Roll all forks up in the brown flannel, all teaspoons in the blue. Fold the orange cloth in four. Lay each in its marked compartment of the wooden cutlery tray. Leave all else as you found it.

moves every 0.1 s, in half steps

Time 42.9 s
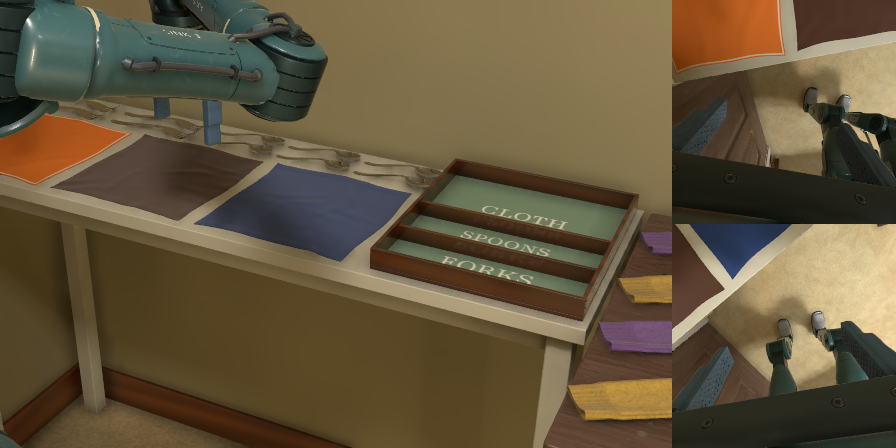C528 R452628565500600500565500424110e486585499 L374624619501600501565500424110e301573599

hold
hold
R496500500501502503500
R488502502501506507500
R481502503504512512500e504500495
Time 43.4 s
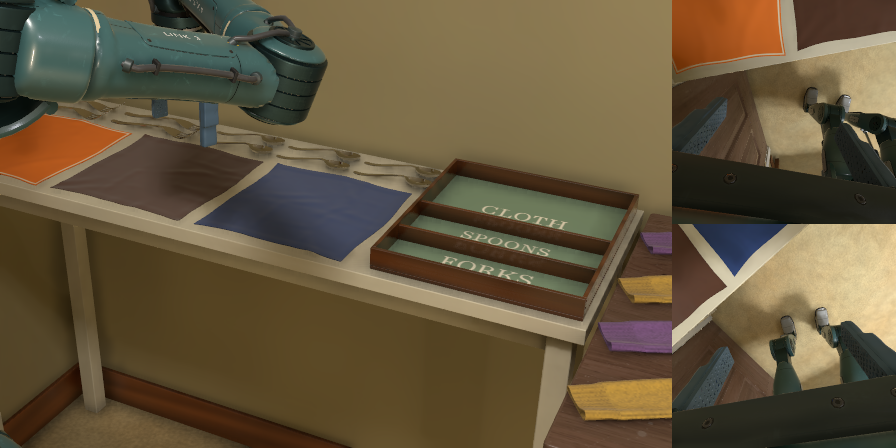C528 R451628565497600500563502422110e486586499 L374624618501600501565500424110e301573599

R474500505504516517500e507496492
R468498504504520521500e506500492
R461498506504524528500e507502488
R454494507503528534500e508504486
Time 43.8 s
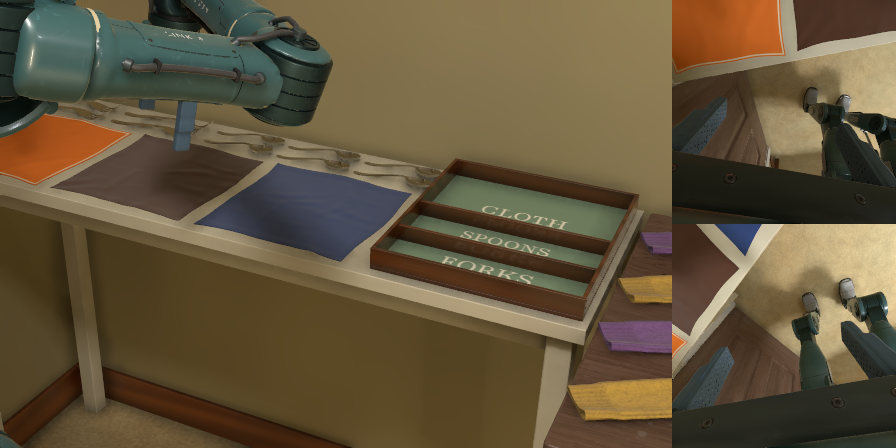C528 R442628566479597506546515413110e487586497 L374624618501600501565500424110e301573599

R449486509504534538500e511500485
R446478510500540543500e512502481
R443472511495544550500e510504480
R441462513492550555500e511504479
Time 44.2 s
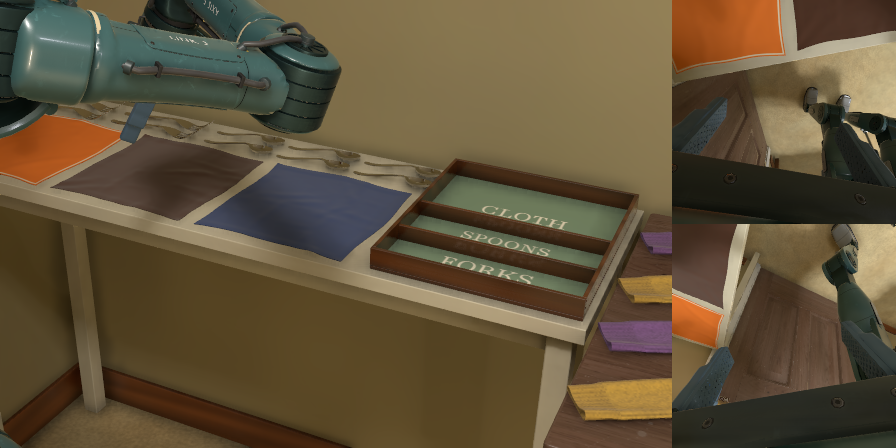C528 R430622569450585516509523403110e489586493 L374624619501600501565500424110e301573599

R444450516487554559500e512504475
R451440519482556566500e512504475
R460428523475558572500e514504471
R472420527468560578500e514504471
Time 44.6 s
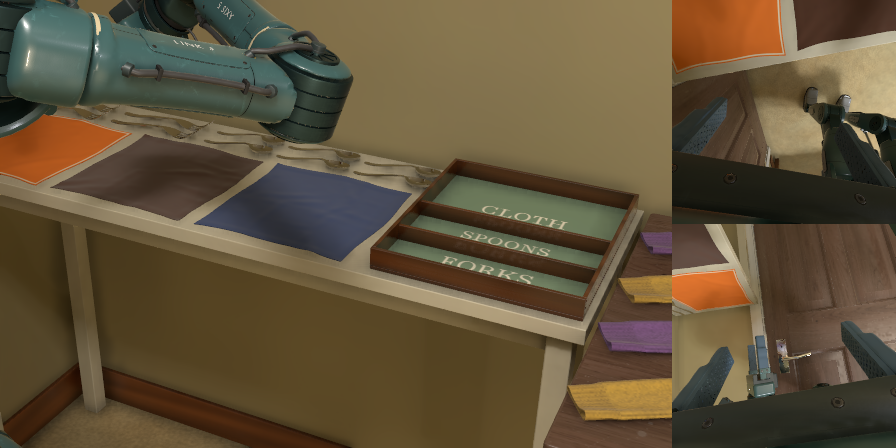C528 R420608573424556533459498409110e492587488 L374624618501600501565500424110e301573599

R485414531461562584500e512506470
R505410536455562590500e512508466
R527412539451562594500e512504466
R548418541448560600500e513504464
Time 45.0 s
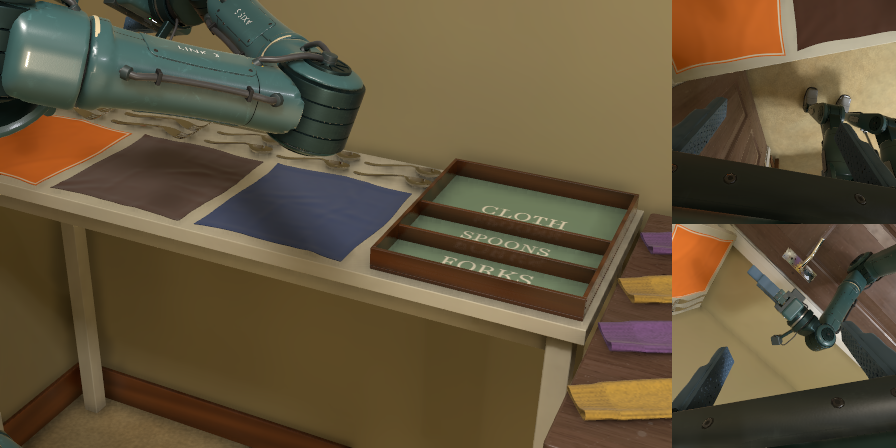C528 R422591580419521555444443440110e495587481 L374624618501600501565500424110e301573599

R571428544444558605500e511506463
R591444542442558610500e510504465
R609464536443556613500
R622486528444556615500
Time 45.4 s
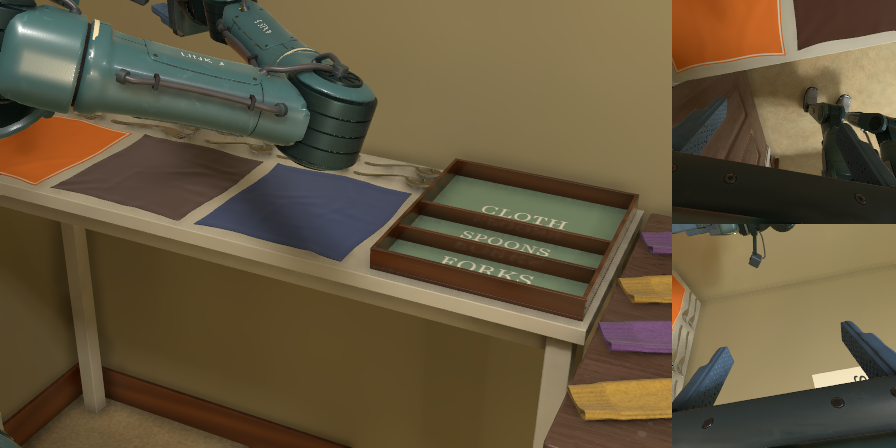C528 R441579589445494584499400492110e498587473 L374624618501600501565500424110e301573599

R632508520447556619500
R638534507451558620500e506502464
R640556490454562617500
R637568472458566613500e506496464
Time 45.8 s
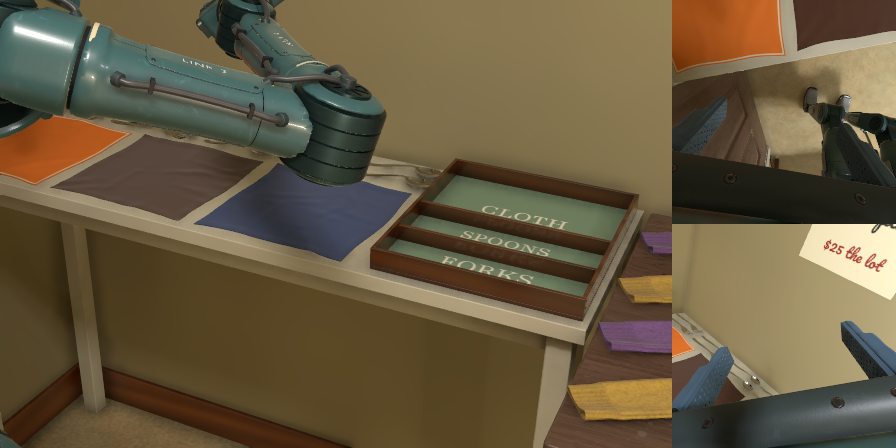C528 R475587590498505600586449505110e500587465 L374624618501600501565500424110e301573599

R629580454461568605500e506492464
R622582435464572598500e507484466
R610580417468576589500e507482466
R595574405472576579500e507480468
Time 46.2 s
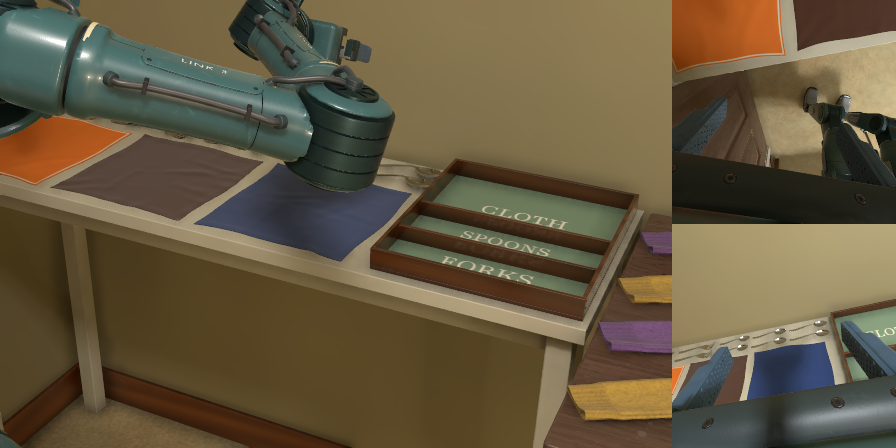C528 R497603577530538587593508464110e501585457 L374624618501600501565500424110e301573599

R580564394473576571500e507476468
R566552387472576562500e506476470
R550538382474572554500e503478471
R536526381475568546500e502476473
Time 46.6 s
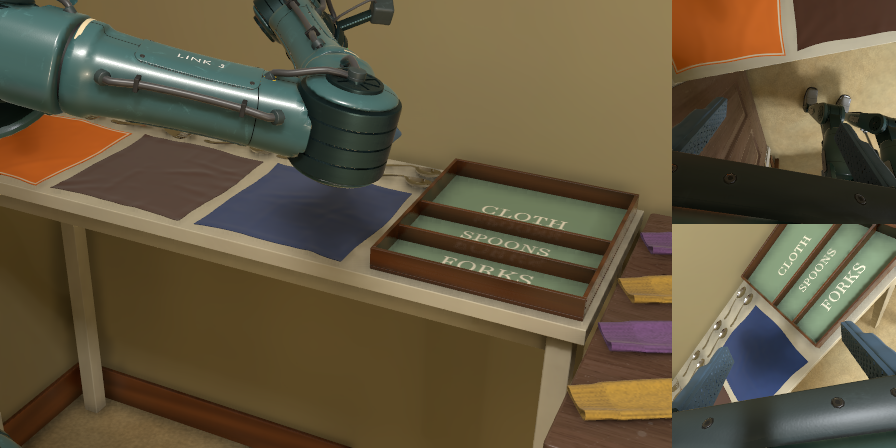C528 R513616549544575549540533414110e502580449 L374624619501600501565500424110e301573599

R524516384475566540500e502476473
R511506390475562535500e502478479
R501498397477554530500e501476477
R496492403477550525500
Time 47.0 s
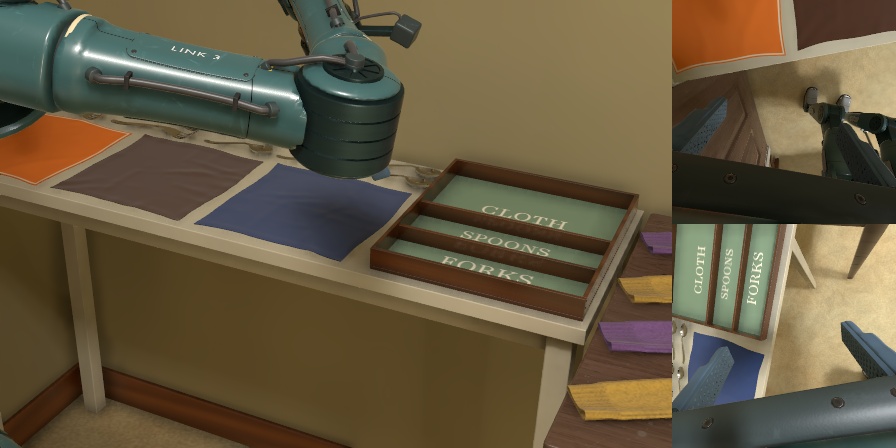C528 R515617528538590519496522403110e502575443 L374624619501600501565500424110e301573599

R493486411478544521500
R489484422479538520500
R487482432481534516500
R487482441482528512500
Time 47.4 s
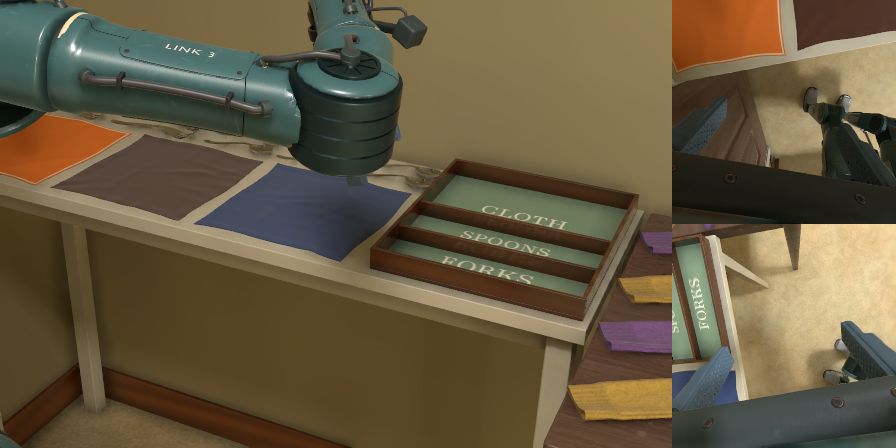C528 R512614508524597492462502407110e502572439 L374624618501600501565500424110e301573599

R487482452485522509500
R488484461488518508500
R492488471491514505500
R495492481494508504500
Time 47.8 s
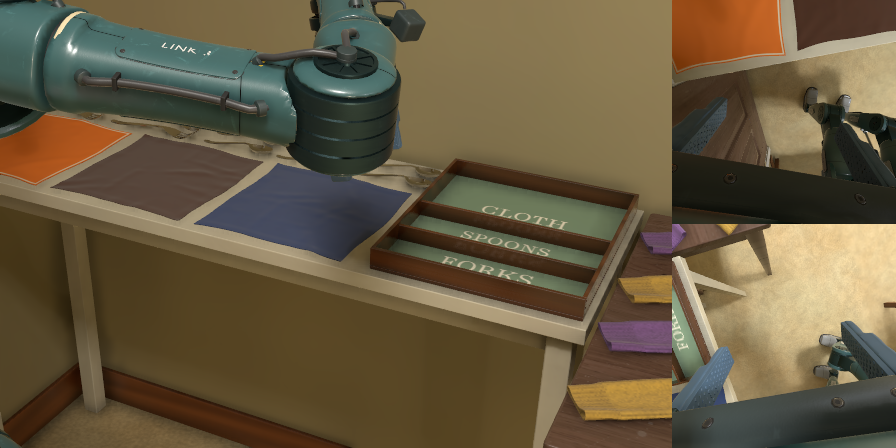C528 R510611500518597482451492413110e502571437 L374624618501600501565500424110e301573599

R497496490497504503500
R499498497
hold
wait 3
L500502500
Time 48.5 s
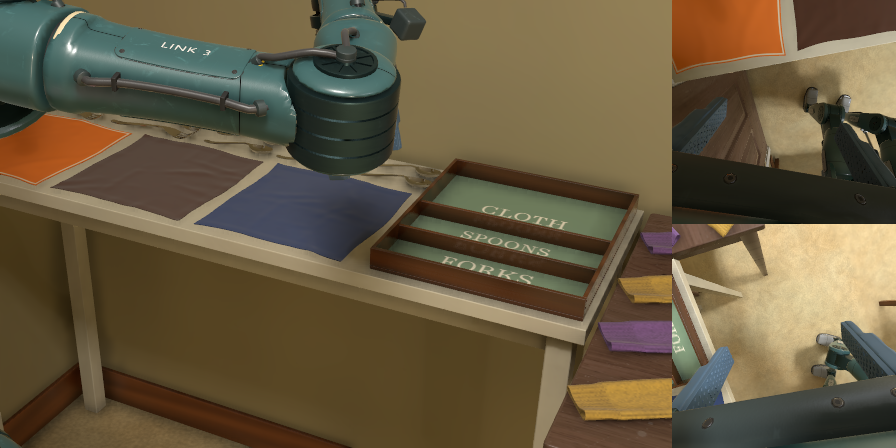C528 R509610500517597480450491414110e502571436 L374624618501600501565500424110e301573599

L499504502498502499500
L500506504498504499500e499514497
L502508505497506497500
L504510506495506496500e501516498
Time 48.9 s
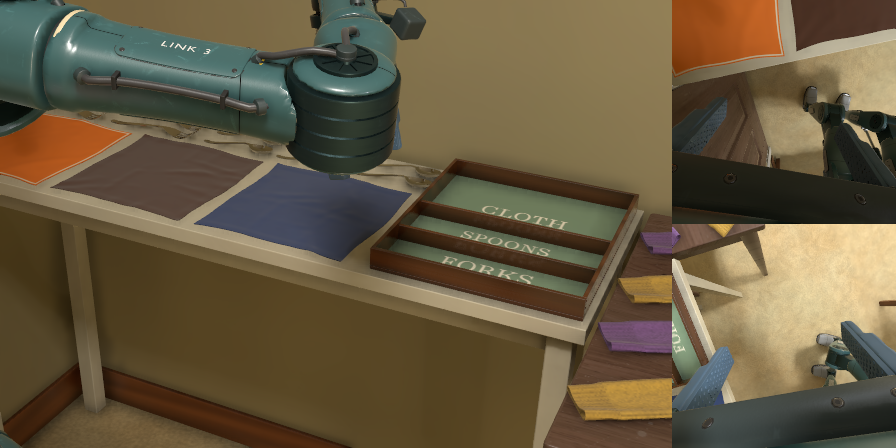C528 R510610500517597481450491414110e502571436 L374625619502600499563498422110e301575599

Re501494498 L505514504495508496500e503524497
L507514503495512496500e505528498
L511516505494514493500e507528499
L516520504494516493500e511532500
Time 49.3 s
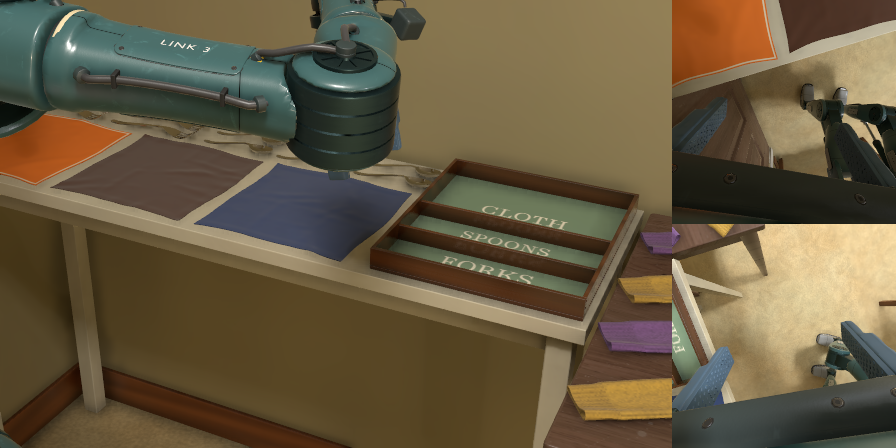C528 R509610500517597480450491414110e502570436 L376628620506600495556492417110e302580598

L521522502494518493500e516534502
L529524499492522493500e522536505
L536524497493524491500e528540505
L543522496494528489500e534540507
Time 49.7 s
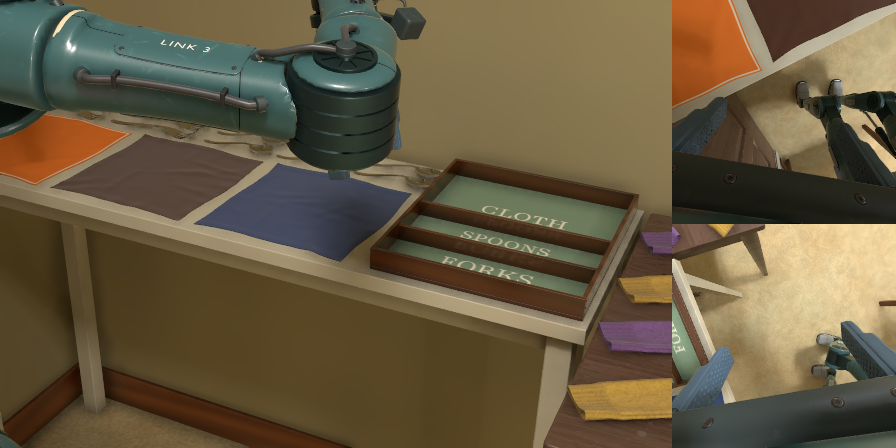C528 R510610500517597481450491414110e502570436 L382634620510599488541485410110e307588599

L548520494496532490500e539536511
L555518492497534490500e546532514
L560514490497536490500e551526517
L565510490497538490500e557522519
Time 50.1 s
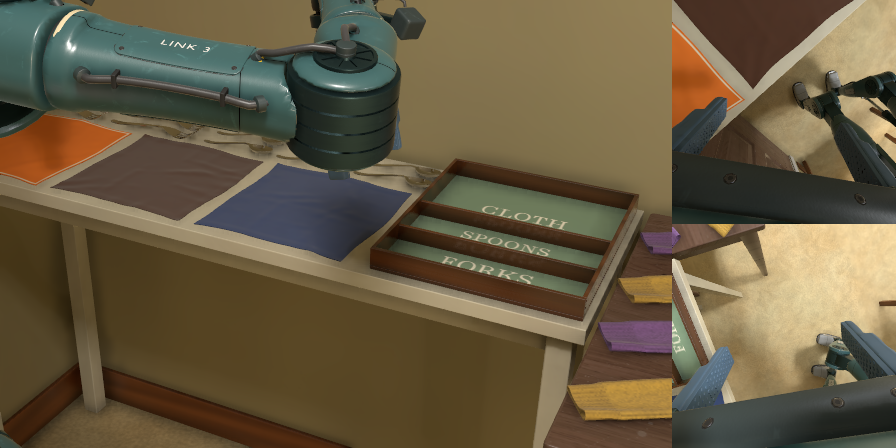C528 R510610500517597481450491414110e502570436 L394638618513597482515480403110e317596602

L567506489501540492500e561516521
L569502489503542493500e564508524
L569496489505544493500e564500524
L567492491507544494500e564496522
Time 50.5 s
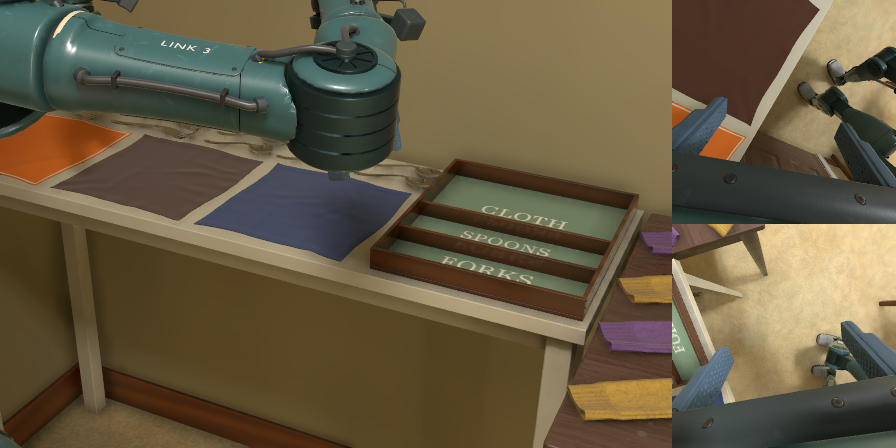C528 R509610500517597480450491414110e502570436 L409638616511597479482482403110e331598608

L563488493509542495500e563488519
L559486494510540497500e561482519
L554482496513538499500e560478518
L548480498513536501500e554476516
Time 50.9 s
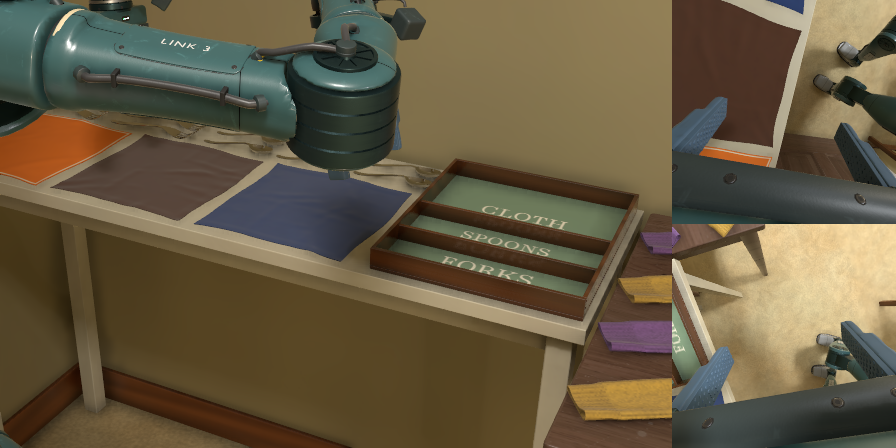C528 R510610500517597480450491414110e502570436 L423635615507599484452490413110e345594612

L543480500513532501500e550472514
R500500500 L538480503513530501500e545472512
L533480505512526503500e539472510
L528480505512522503500e534474507
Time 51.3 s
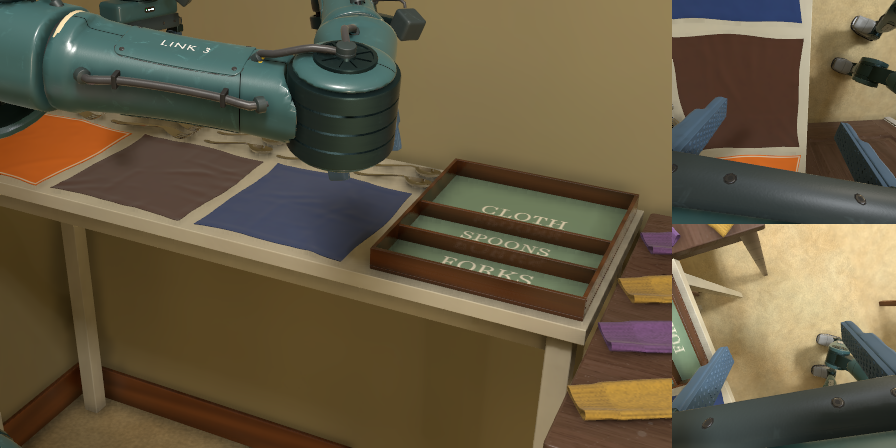C528 R509610500517597480450491414110e502570436 L431630615502600493433496426110e355588615

L524484505510518502500e528478505
L517486505508514501500e520482504
L511488505506512502500e516484502
L506494502504508502500e510488502
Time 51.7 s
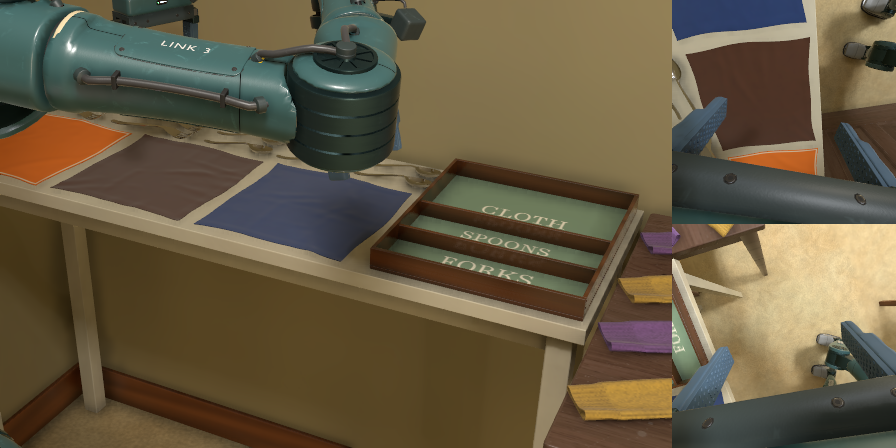C528 R510610500517597481450491414110e502570436 L435627616500600499425499434110e361584616

L504498502
hold
hold
hold
R500504500 L500504500
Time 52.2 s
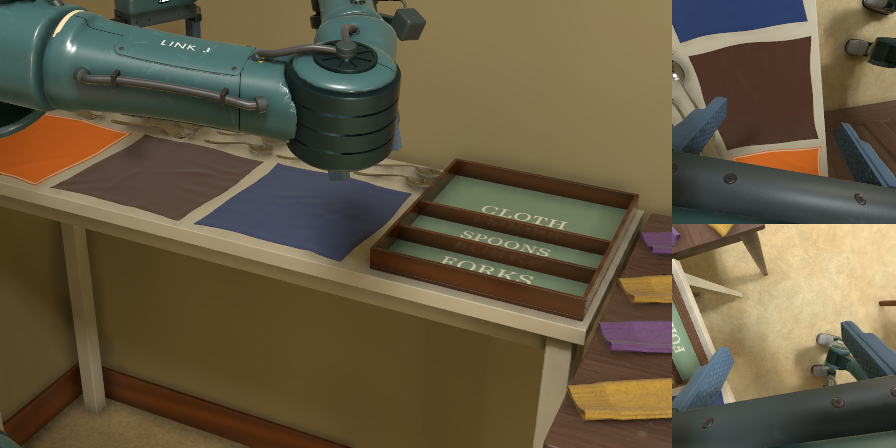C528 R510610500517597480450491414110e502570436 L436627617500600500424500435110e361583616

R500516500e500516500 L500516500e500518500
R500534500e500534500 L500534500e500536500
R500546500e500546500 L500546500e500546500
R500552500e500548500 L500552500e500548500
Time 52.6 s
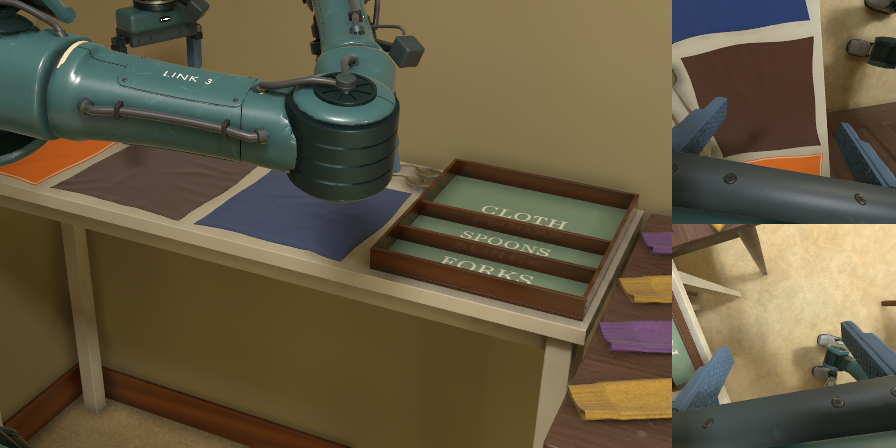C528 R509619500517597480450491414110e502576436 L436635617500600500424500435110e361590616

R500552500e500548500 L500554500e500548500
R500546500e500544500 L500546500e500546500
R500534500e501540503 L500534500e502540501
R500518500e501526503 L500516500e502524501
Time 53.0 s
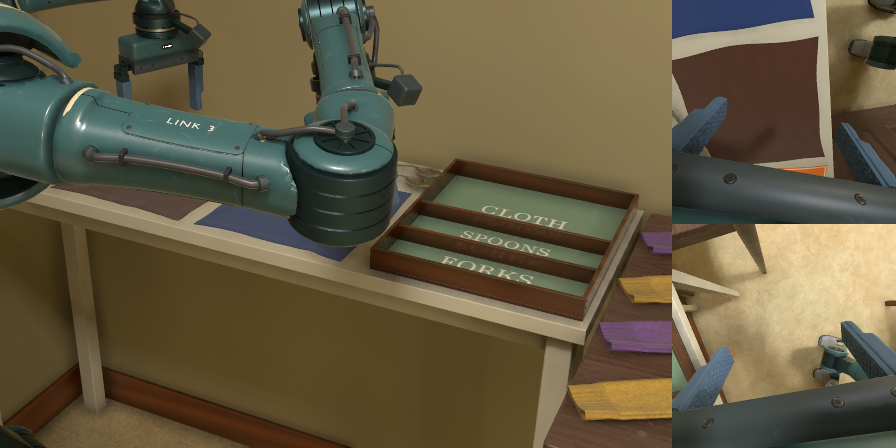C528 R509627500517597480450491414110e502586436 L436644617500600500424500435110e361600616

R500504500
hold
hold
hold
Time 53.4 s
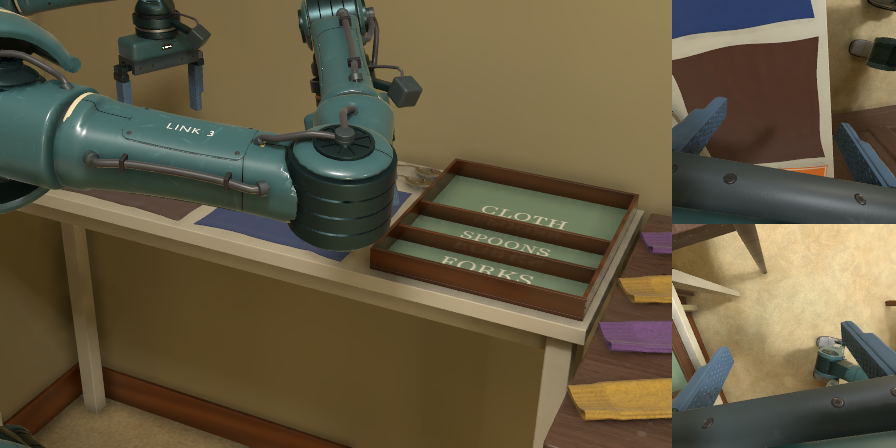C528 R509628500517597481450491414110e502587436 L436644617500600500424500435110e361601616

L500502500
B505500505
B516500518
B531501534
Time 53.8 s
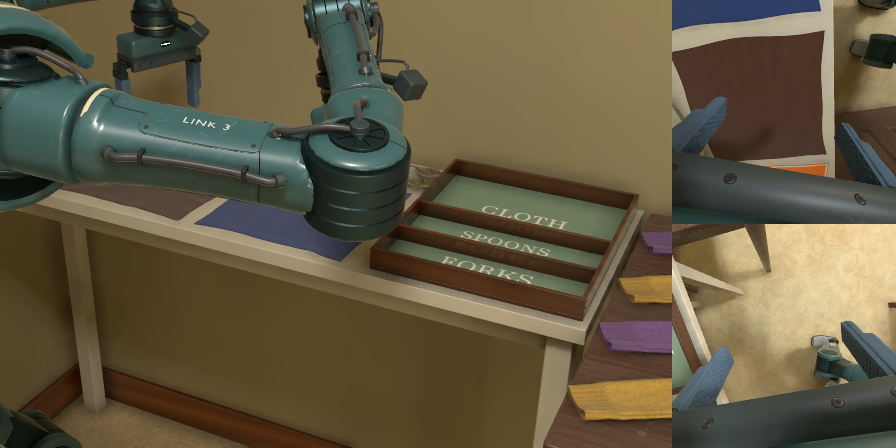C528 R512627507518597481453492412110e505587441 L434644621500600500426500432110e360601617

B544502548
B553503558
B557504564
B558504566
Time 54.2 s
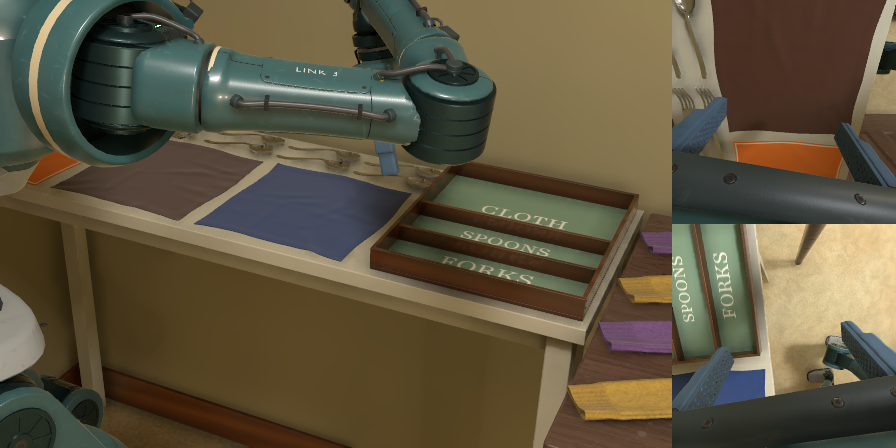C528 R523628548520597485470491405110e527587478 L426644646500600500440500420110e354601628

B556504563
B550503555
B540502544
B527501531
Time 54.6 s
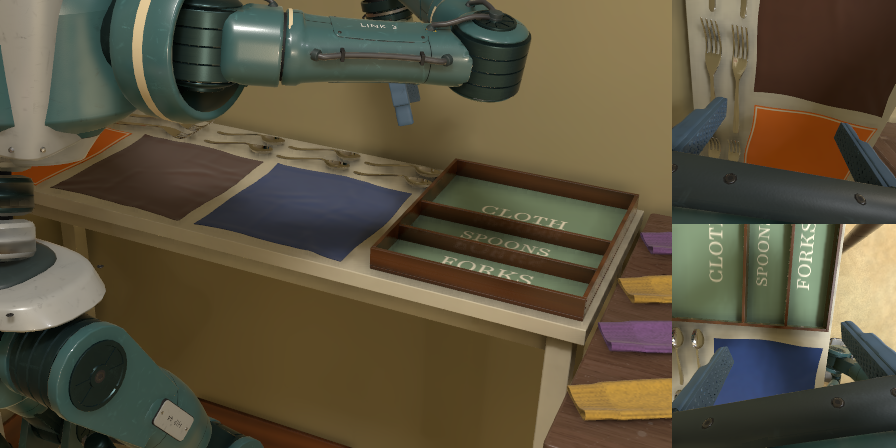C528 R527628585522597488485491402110e542587520 L415645667500600499453500412110e347601637

L499498497502500501500 B513501515
hold
hold
hold
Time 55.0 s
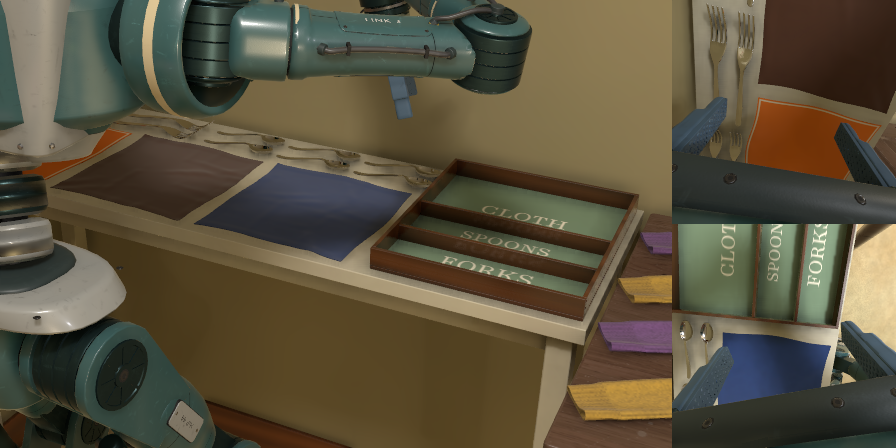C528 R527628588523597488487491401110e543587526 L414644668500600500455500411110e345601639

hold
hold
hold
L501504503500500500489
L503512508500500500477
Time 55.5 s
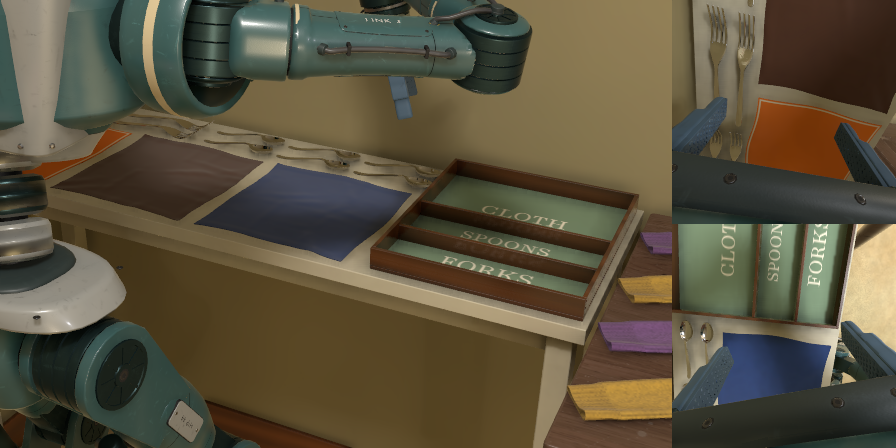C528 R527628588523597488487491401110e543587526 L414644668500600500455500411110e345601639

L505522515
L507528520500500500476
L507534525
L508540529500498500483
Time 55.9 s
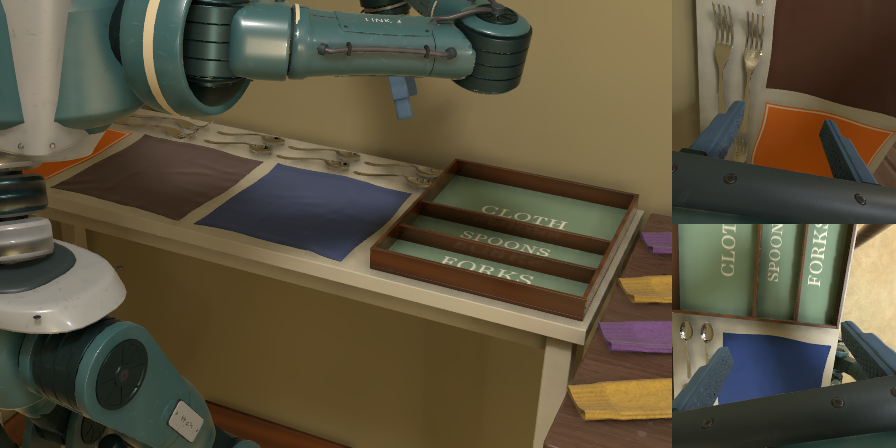C528 R527628588523597488487491401110e544587526 L415650673500600500455500411075e348603639

L509544530
L511544531500500500486
L511542531
L509542530503500499486
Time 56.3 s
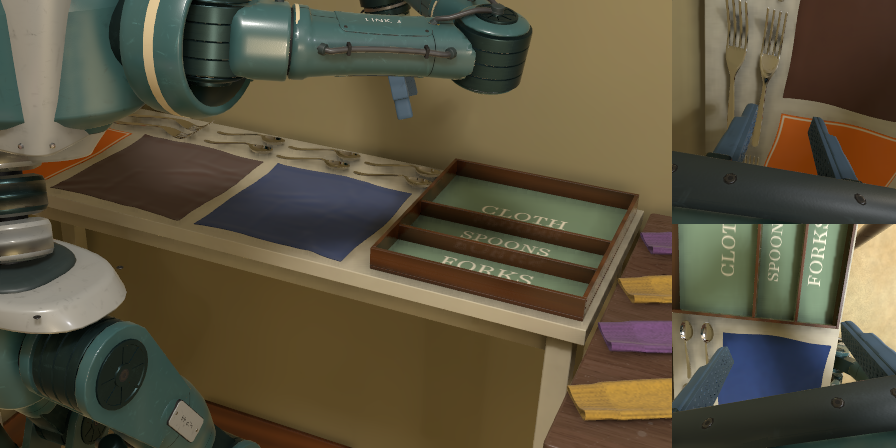C528 R527628588523597488487491401110e544587526 L417660679500600499455499411053e354606639

L508538527
L506530522500498500486
L504520517
L504514510
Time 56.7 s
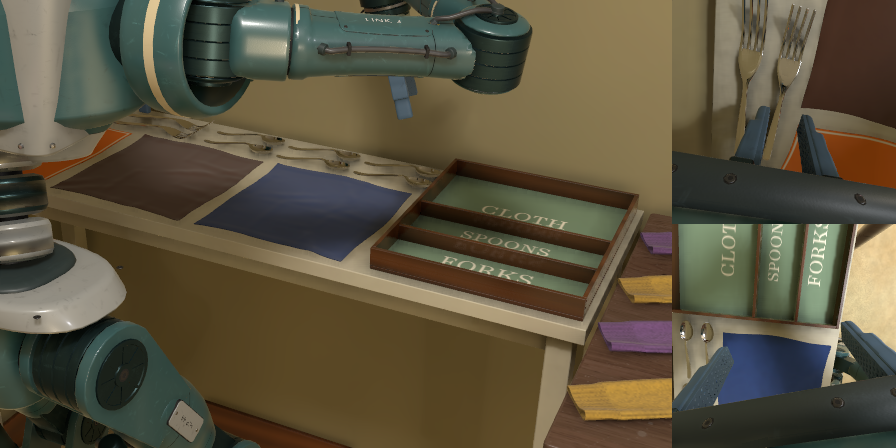C528 R527628588523597488487491401110e544587526 L419667684500600499456499410030e359608639

hold
hold
hold
hold
L500506500
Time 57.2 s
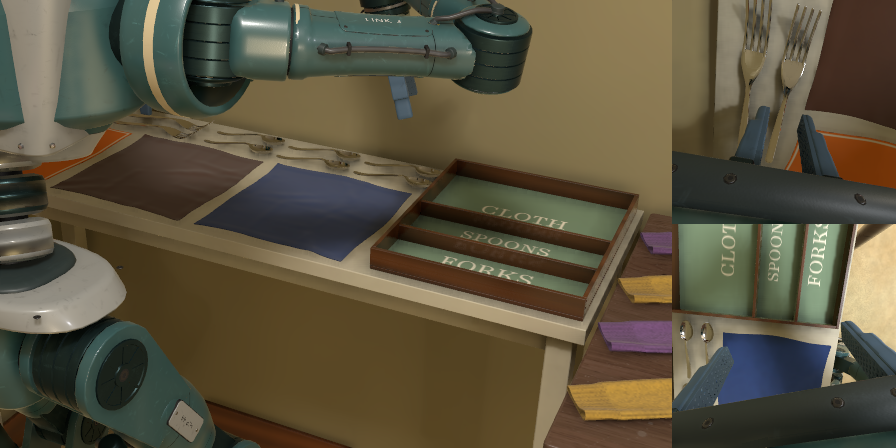C528 R527628588523597488487491401110e544587526 L419668685500600500456500410030e360608639

L500512500500500500497
L500520500
L500526500
L500528500
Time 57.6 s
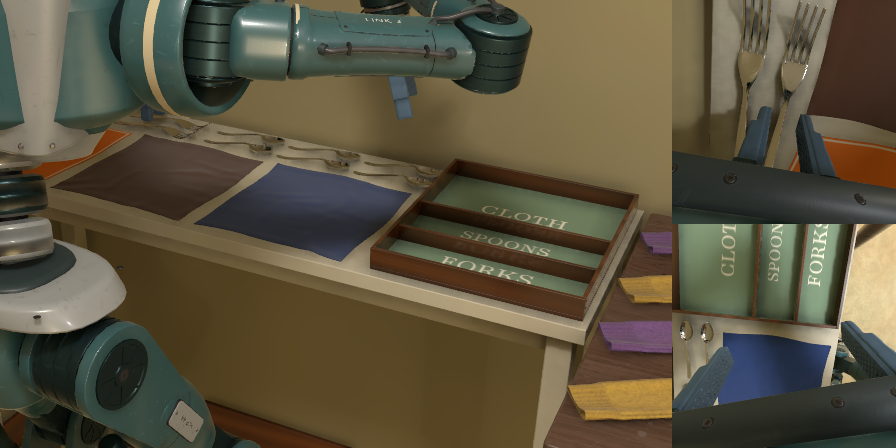C528 R527628588523597488487491401110e544587526 L419672685500600500456500410027e360610638

L500526500
L500520500
L500514500
L500508500
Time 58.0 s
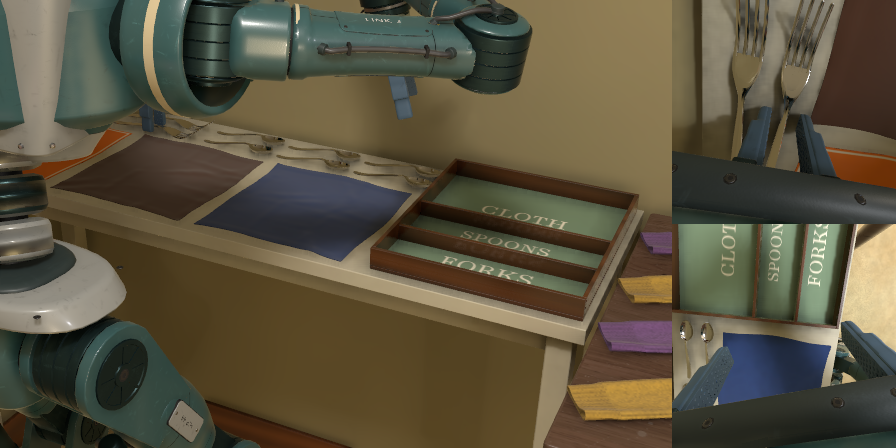C528 R527628588523597488487491401110e544587526 L419676685500600500456500410027e361611638

hold
hold
L500500500500500500473
hold
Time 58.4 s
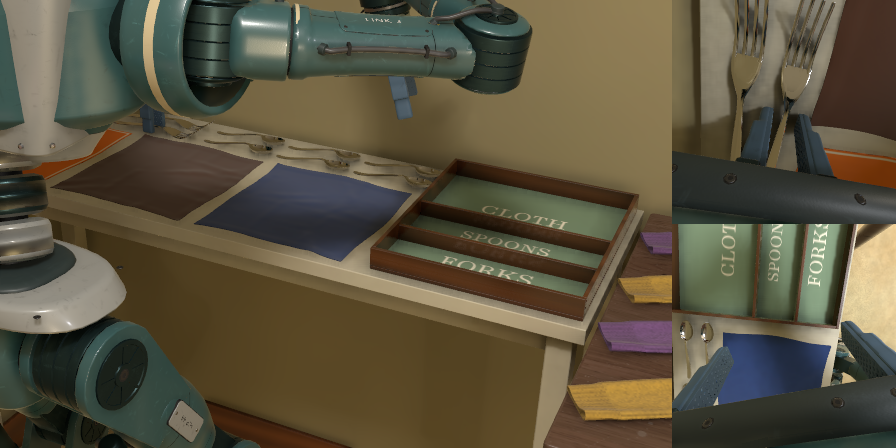C528 R527628588523597488487491401110e544587526 L419677685500600500456500410019e361612637

hold
hold
hold
hold
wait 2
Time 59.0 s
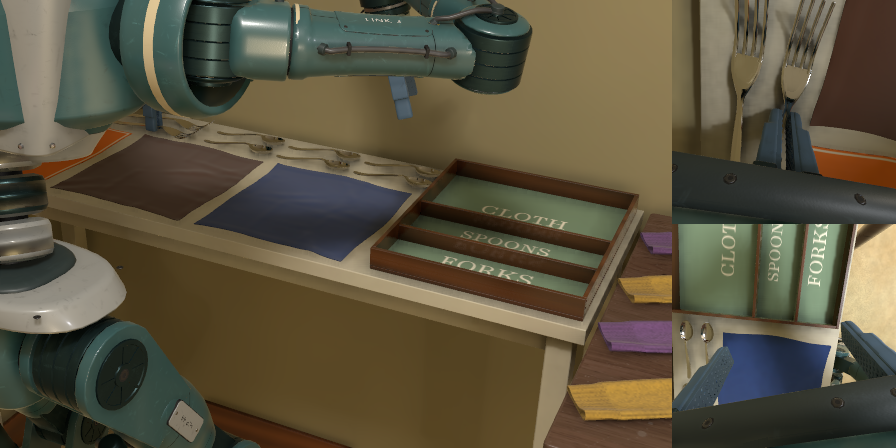C528 R527628588523597488487491401110e544587526 L419677685500600500456500410006e361612637

L500492500
L501482498
L501470498
L499464497
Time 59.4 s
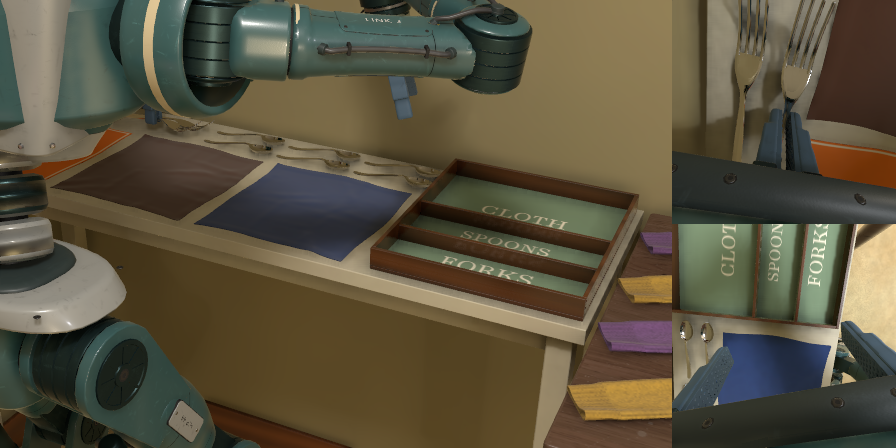C528 R527628588523597488487491401110e544587526 L419673685500600500456500410006e360610638

L499468497
L501476492
L507484477
L514492460
